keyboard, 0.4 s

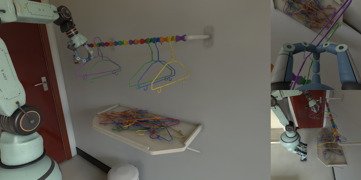R -258 69 932, 37 89 25, -73 11 68, 0, tips 0 -8 132, 5 6 133, -6 6 133. Base. Camera 490, -2 27 96, 100 7 0

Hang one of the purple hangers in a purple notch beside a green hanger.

> d23 f7 w29 z10 thumb 0 1 -1 index -2 0 -2 middle 1 -1 -2
